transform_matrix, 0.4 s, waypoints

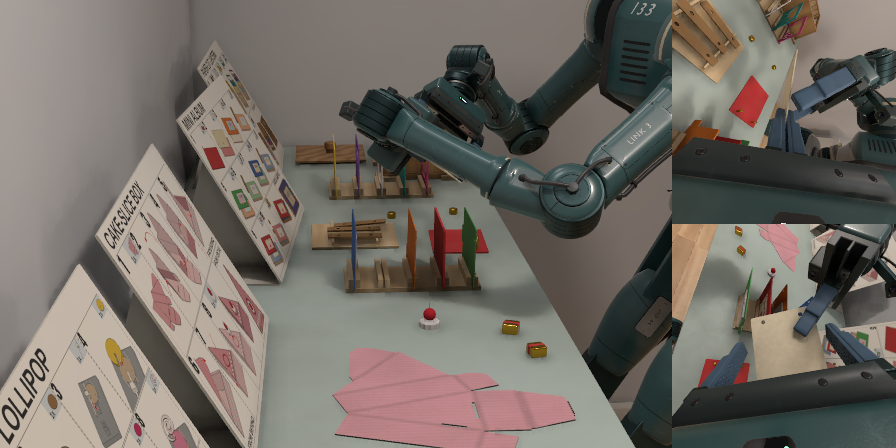R 428 0 177, 34 73 -59, 75 16 64, 110. L 456 27 185, -39 -80 -46, -63 -14 77, 1. Base. Camera 644 1780 597, -3 -96 -29, -100 3 -2
right matrix: -0.562 0.753 0.343 0.428 0.664 0.164 0.729 0.000 0.493 0.637 -0.592 0.177; gripper: 0.110
left matrix: 0.677 -0.625 -0.388 0.456 -0.586 -0.139 -0.799 0.027 0.445 0.768 -0.461 0.185; gripper: 0.001
base: 0.000 0.000 0.000

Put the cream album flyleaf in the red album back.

right matrix: -0.561 0.753 0.344 0.431 0.665 0.162 0.729 0.002 0.493 0.638 -0.591 0.173
left matrix: 0.677 -0.625 -0.388 0.457 -0.586 -0.139 -0.799 0.027 0.446 0.768 -0.460 0.185; gripper: 0.000
base: 0.001 0.000 0.001
